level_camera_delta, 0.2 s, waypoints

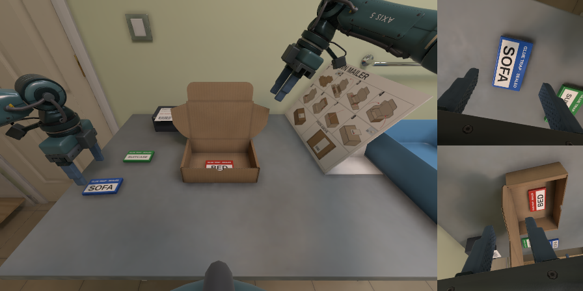R 170 180 481, -42 91 3, 1 4 -100, 40. L -347 329 326, 0 100 0, -5 0 100, 80. Base. Head 0 38. Camera 414, 0 61 79, 100 0 0

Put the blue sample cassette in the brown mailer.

R500500500 L502566502 B500500500
